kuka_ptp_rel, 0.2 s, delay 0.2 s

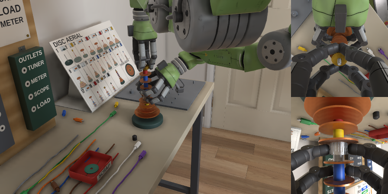R joints 7 4 33 46 85 -88 -153, 598 -51 105, 31 80 -52, -93 36 0, 21, tips 18 -19 131, 18 18 131, -18 15 130, -18 -15 130. L joints -28 35 39 28 45 -127 51, 591 -69 210, 0 0 -100, -93 37 0, 0, tips 19 4 146, 18 -7 146, -18 -6 146, -18 5 147. Torso joints 802. Base. Camera -74 488 520, 69 -57 -44, -65 -76 -4

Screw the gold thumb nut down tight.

R: GRIP(17.4)
L: PTP_REL {A1 0.02, A2 0.79, A3 -2.78, A4 2.83, A5 0.97, A6 -1.48, A7 -23.93}
